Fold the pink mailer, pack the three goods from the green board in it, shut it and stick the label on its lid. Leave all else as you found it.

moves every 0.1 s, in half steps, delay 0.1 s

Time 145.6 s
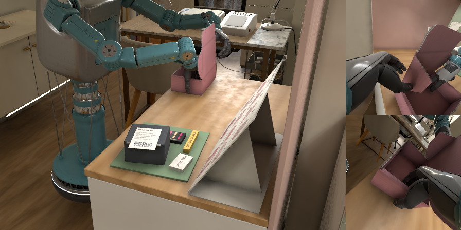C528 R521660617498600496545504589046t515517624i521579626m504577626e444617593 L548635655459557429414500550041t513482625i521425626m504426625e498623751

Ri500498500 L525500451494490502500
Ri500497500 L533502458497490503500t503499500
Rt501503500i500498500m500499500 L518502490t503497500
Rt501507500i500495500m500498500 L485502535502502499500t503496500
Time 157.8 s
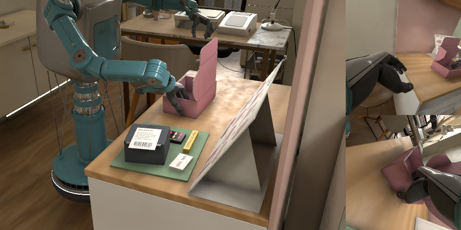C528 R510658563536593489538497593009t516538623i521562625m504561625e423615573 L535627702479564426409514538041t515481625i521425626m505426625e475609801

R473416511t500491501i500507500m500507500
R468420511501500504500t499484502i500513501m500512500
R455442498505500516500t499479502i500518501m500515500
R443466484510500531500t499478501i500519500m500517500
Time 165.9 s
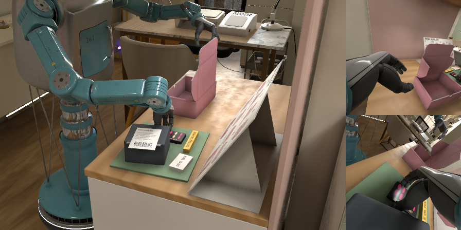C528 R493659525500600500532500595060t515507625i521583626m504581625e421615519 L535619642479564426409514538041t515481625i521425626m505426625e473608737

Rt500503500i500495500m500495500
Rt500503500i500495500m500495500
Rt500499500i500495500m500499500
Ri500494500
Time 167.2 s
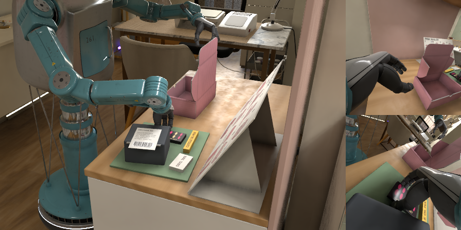C528 R493659525500600500532500595050t515510624i521575625m504575625e421615519 L535619642479564426409514538041t515481625i521425626m505426625e473608737

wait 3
R500498500
R500492500
R500484500
R501474502
R503468503
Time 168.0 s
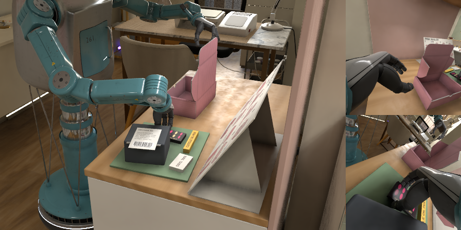C528 R493657525500600500532500595050t515509624i521575625m504574626e421614518 L535619642479564426409514538041t515481625i521425626m505426625e473608737

R504470505
R504480505
R501490504
hold
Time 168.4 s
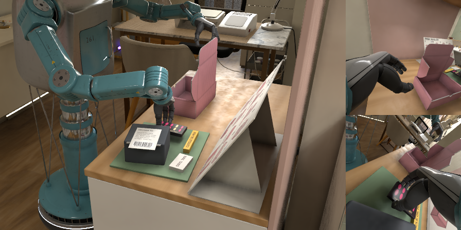C528 R494651525500600499532501595050t515509624i521575625m504574626e422613518 L535619642479564426409514538041t515481625i521425626m505426625e473608737

hold
hold
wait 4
R502478506
R505454509
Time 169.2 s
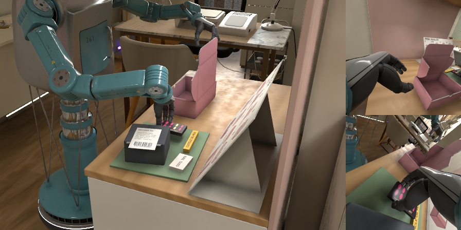C528 R494651526500600500532500595050t515509624i521575625m504574626e422613518 L535619642479564426409514538041t515481625i521425626m505426625e473608737

R500432513
R492424522
R482444548500504500500
R477474576503506500500
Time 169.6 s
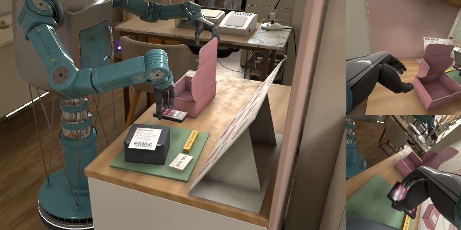C528 R493636530500600499533501594050t515509624i521575625m504574626e422610516 L535619642479564426409514538041t515481625i521425626m505426625e473608737

R491494593503506500500
R511498599500506500500
R527500602500506500500
R535502603501506502500
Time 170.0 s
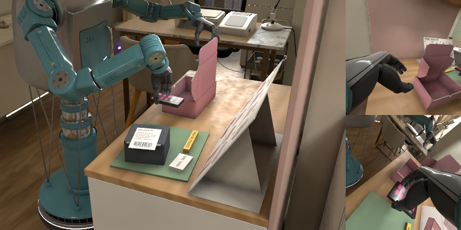C528 R493635550500600499537501593050t515509624i521575625m504574626e424615521 L535619642479564426409514538041t515481625i521425626m505426625e473608737

R541504601502506499500
R546508597502504499500
R549514595500504500500
R549516592500504500500
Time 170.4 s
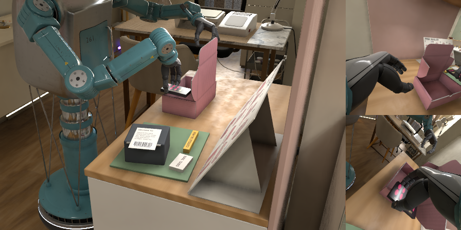C528 R502636571500600500541500591050t515509624i521575625m504574626e435616532 L534619641479564426409514538041t515481625i521425626m505426625e473608737

R541514575502504499500
R527510553
R514504527
hold
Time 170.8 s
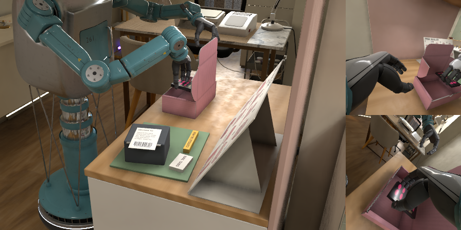C528 R509639585499600500543500590050t515509624i521575625m504574626e440616540 L535619642479564426409514538041t515481625i521425626m505426625e473608737

hold
hold
hold
R500524500
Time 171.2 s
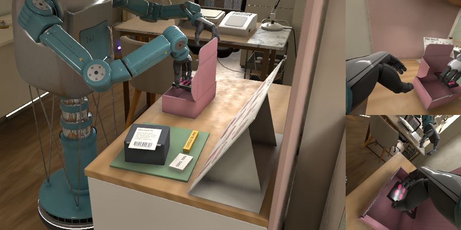C528 R510639586500600500543500590050t515509624i521575625m504574626e440616540 L535619642479564426409514538041t515481625i521425626m505426625e473608737

R500548500
R500558500
R500556500
R500556500
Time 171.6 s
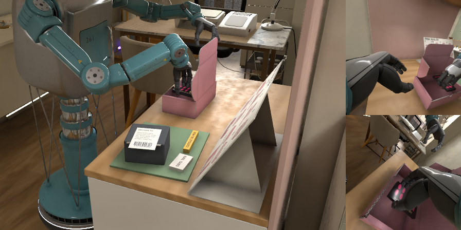C528 R510648586500600501543500590050t515509624i521575625m504574626e438620542 L535619642479564426409514538041t515481625i521425626m505426625e473608737

R500554500
R500544500
R500532500
R500516500
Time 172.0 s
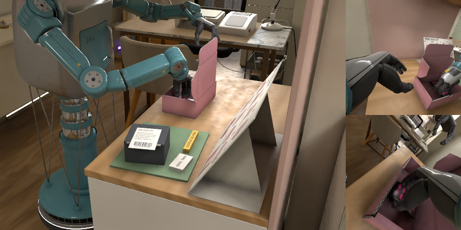C528 R510659586500600501543500590050t515509624i521575625m504574626e436623543 L535619642479564426409514538041t515481625i521425626m505426625e473608737

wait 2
R500500500t500511499i500494499m500495498
Rt500504500i500498500m500498500
R500498500t500499500i500501500m500501500
Rt500499500m500502500
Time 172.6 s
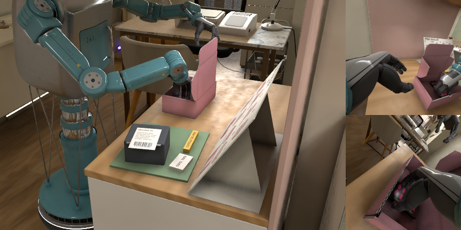C528 R510660586500600500543500590053t515508624i521576625m504575626e436623543 L535619642479564426409514538041t515481625i521425626m505426625e473608737

Rt500499500i500502500m500502500
Rt500498500i500502500m500502500
Rt500495500i500508500m500507500
Rt500494500i500511500m500512500
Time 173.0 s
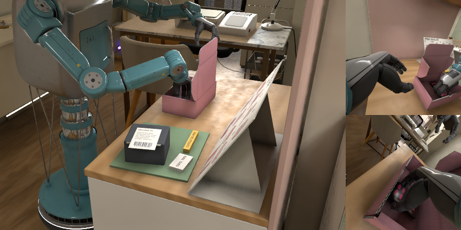C528 R510660586500600500543500590057t515506624i521578625m504577626e436623543 L535619642479564426409514538041t515481625i521425626m505426625e473608737

Rt500497500m500510500
Rt500501500
R500496500t500503500
R500476500t500503500
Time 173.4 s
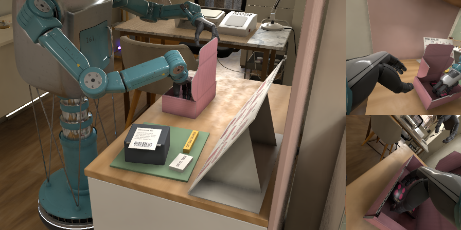C528 R510660586500600500543500590071t515503624i521588625m504588626e436623543 L535619642479564426409514538041t515481625i521425626m505426625e473608737

R500450500
R499420496500502500500
R496404488500504500500
R483418460498512501500
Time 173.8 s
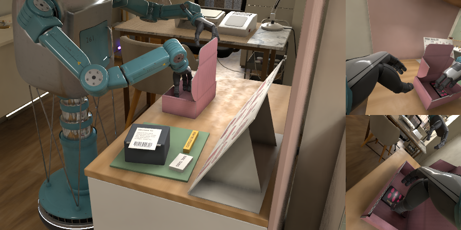C528 R510644585500600500544500590069t515505624i521588625m504588626e438619540 L535619642479564426409514538041t515481625i521425626m505426625e473608737

R470446429498520501500
R460468406500526500500
R457480396501532502500
R460490391501540502500
